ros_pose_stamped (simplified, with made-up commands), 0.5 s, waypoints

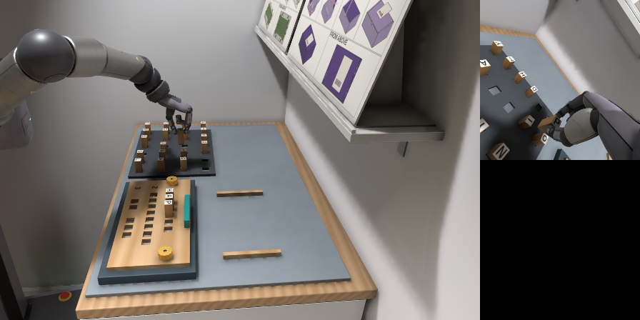R 520 -82 124, 0 0 -100, 99 -13 0, 5, tips 12 26 104, 13 50 105, 5 37 56, -9 34 50. Base. Camera 389 -1061 552, 26 84 -47, 96 -28 3
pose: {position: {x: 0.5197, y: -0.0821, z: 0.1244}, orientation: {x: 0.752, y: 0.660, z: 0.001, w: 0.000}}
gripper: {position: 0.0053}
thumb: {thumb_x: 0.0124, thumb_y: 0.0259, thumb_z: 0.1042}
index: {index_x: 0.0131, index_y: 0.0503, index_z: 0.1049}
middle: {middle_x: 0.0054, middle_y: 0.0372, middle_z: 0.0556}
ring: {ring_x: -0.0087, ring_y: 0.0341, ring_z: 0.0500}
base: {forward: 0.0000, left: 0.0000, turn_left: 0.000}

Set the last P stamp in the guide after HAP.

pose: {position: {x: 0.4868, y: -0.2101, z: 0.1269}, orientation: {x: 0.759, y: 0.651, z: 0.001, w: 0.001}}
gripper: {position: 0.0000}
thumb: {thumb_x: 0.0136, thumb_y: 0.0390, thumb_z: 0.1003}
index: {index_x: 0.0149, index_y: 0.0389, index_z: 0.1008}
middle: {middle_x: 0.0054, middle_y: 0.0372, middle_z: 0.0528}
ring: {ring_x: -0.0087, ring_y: 0.0355, ring_z: 0.0477}
